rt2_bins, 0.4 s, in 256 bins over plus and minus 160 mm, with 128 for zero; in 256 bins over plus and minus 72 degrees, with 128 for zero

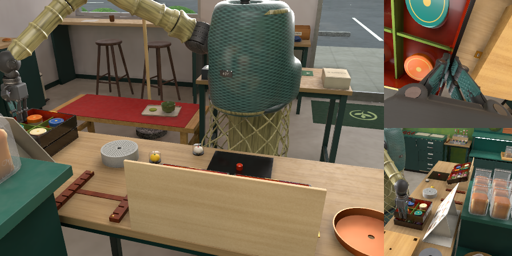R 817 -616 937, 2 -1 -100, 31 -95 1, 6. Base. Camera 1440 684 1460, -74 -52 -42, -57 82 -1

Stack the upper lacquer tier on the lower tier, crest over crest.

0 128 126 120 128 128 128 255 128 128 128
